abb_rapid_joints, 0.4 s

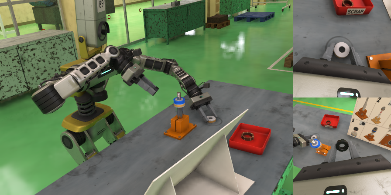R joints 106 48 -76 128 -111 83 -123, 453 -114 265, 74 20 -65, 36 -92 13, 37. L joints 53 53 -63 105 -134 48 31, 566 191 18, 69 -30 -66, -40 -92 0, 47. Torso joints 360. Base. Camera 990 -915 663, -53 74 -40, 83 55 -9
T_ROB_R: MoveAbsJ [106.3,48.0,-76.2,128.1,-110.9,83.3,-123.0], vmax, fine, tool0;
T_ROB_R: g_MoveTo 37.0;
T_ROB_L: MoveAbsJ [52.9,52.8,-62.7,104.8,-134.3,47.9,31.0], vmax, fine, tool0;
T_ROB_L: g_MoveTo 47.0;
Set_torso [360.1];
Set_base [0.0,0.0,0.0];

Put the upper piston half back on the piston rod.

T_ROB_R: MoveAbsJ [106.3,48.1,-76.2,128.2,-110.9,83.4,-122.9], vmax, fine, tool0;
T_ROB_R: g_MoveTo 27.3;
T_ROB_L: MoveAbsJ [55.2,53.5,-61.4,106.9,-131.9,51.3,30.8], vmax, fine, tool0;
T_ROB_L: g_MoveTo 37.1;
Set_base [-0.1,0.0,0.0];
